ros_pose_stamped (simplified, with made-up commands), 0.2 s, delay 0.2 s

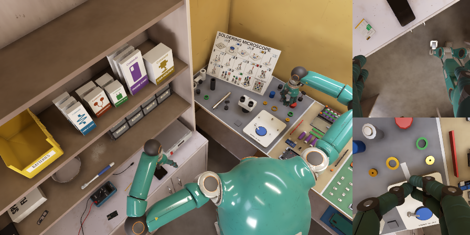R 488 -342 143, 0 1 -100, -95 -32 0, 0, tips 0 -6 143, 12 5 145, -12 6 146. L 223 421 205, 0 0 -100, 0 -100 0, 126, tips 0 75 145, 12 -74 147, -12 -74 147. Base. Camera -253 332 1350, 55 -3 -84, -19 -98 -9
right_pose: {position: {x: 0.4884, y: -0.3421, z: 0.1425}, orientation: {x: -0.811, y: 0.585, z: 0.003, w: 0.002}}
right_gripper: {position: 0.0000}
right_thumb: {thumb_x: 0.0000, thumb_y: -0.0064, thumb_z: 0.1435}
right_index: {index_x: 0.0115, index_y: 0.0054, index_z: 0.1454}
right_middle: {middle_x: -0.0115, middle_y: 0.0060, middle_z: 0.1458}
left_pose: {position: {x: 0.2233, y: 0.4209, z: 0.2048}, orientation: {x: 1.000, y: 0.000, z: -0.002, w: 0.001}}
left_gripper: {position: 0.1261}
left_thumb: {thumb_x: 0.0000, thumb_y: 0.0751, thumb_z: 0.1455}
left_index: {index_x: 0.0115, index_y: -0.0740, index_z: 0.1466}
left_middle: {middle_x: -0.0115, middle_y: -0.0740, middle_z: 0.1466}
base: {forward: 0.0000, left: 0.0000, turn_left: 0.000}

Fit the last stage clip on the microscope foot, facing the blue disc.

right_pose: {position: {x: 0.4535, y: -0.3109, z: 0.1308}, orientation: {x: -0.949, y: 0.314, z: 0.005, w: 0.005}}
right_thumb: {thumb_x: 0.0000, thumb_y: 0.0077, thumb_z: 0.1361}
right_index: {index_x: 0.0115, index_y: -0.0068, index_z: 0.1397}
right_middle: {middle_x: -0.0115, middle_y: -0.0067, middle_z: 0.1397}
left_pose: {position: {x: 0.2233, y: 0.4209, z: 0.2049}, orientation: {x: 1.000, y: 0.000, z: -0.001, w: 0.001}}
base: {forward: 0.0000, left: 0.0001, turn_left: 0.000}
